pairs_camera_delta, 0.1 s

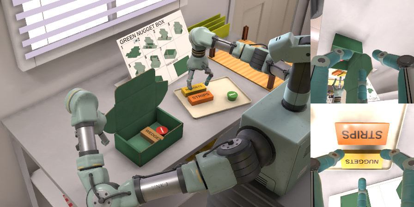R 187 -97 1858, 0 78 62, -99 -7 8, 76, tips 0 -46 147, 40 23 146, -40 23 146. L -194 106 1372, 7 45 89, -97 23 -4, 45, tips 0 30 146, 27 -15 147, -26 -15 147. Base. Camera 1164, 0 -78 -63

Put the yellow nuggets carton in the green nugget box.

R: position x=-1 y=-2 z=+6 rotation rx=+0.7 ry=-0.1 rz=+0.0 grip=+1 thumb thumb_x=+0 thumb_y=+0 thumb_z=+0 index index_x=+0 index_y=+0 index_z=+0 middle middle_x=+0 middle_y=+0 middle_z=+0 | L: position x=+0 y=+0 z=+0 rotation rx=+0.1 ry=+0.0 rz=+0.0 grip=-1 thumb thumb_x=+0 thumb_y=+0 thumb_z=+0 index index_x=+0 index_y=+0 index_z=+0 middle middle_x=+0 middle_y=-1 middle_z=+0 | base forward=+0 left=+0 turn_left=+0.0
